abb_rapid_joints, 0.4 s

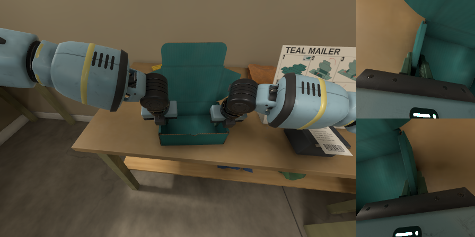R joints 122 39 -96 106 67 -75 69, 573 -166 23, 34 2 -94, 4 -100 0, 9. L joints 145 16 -122 100 83 -59 89, 569 60 44, 36 0 -93, 5 -100 1, 18. Torso joints 299. Base. Head 0 48. Camera 225 0 438, 67 0 -74, 0 -100 0
T_ROB_R: MoveAbsJ [121.6,39.2,-96.4,106.4,67.3,-75.0,69.0], vmax, fine, tool0;
T_ROB_R: g_MoveTo 9.1;
T_ROB_L: MoveAbsJ [144.7,15.6,-122.2,100.1,83.5,-58.6,89.3], vmax, fine, tool0;
T_ROB_L: g_MoveTo 17.9;
Set_torso [299.0];
Set_base [0.0,0.0,0.0];
Set_head [0.1,47.9];

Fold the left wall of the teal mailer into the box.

T_ROB_R: MoveAbsJ [121.4,39.4,-96.5,106.4,67.3,-74.6,68.5], vmax, fine, tool0;
T_ROB_R: g_MoveTo 6.4;
T_ROB_L: MoveAbsJ [143.9,13.6,-121.7,98.2,84.1,-59.5,89.1], vmax, fine, tool0;
T_ROB_L: g_MoveTo 34.0;
Set_base [0.0,-0.1,0.0];
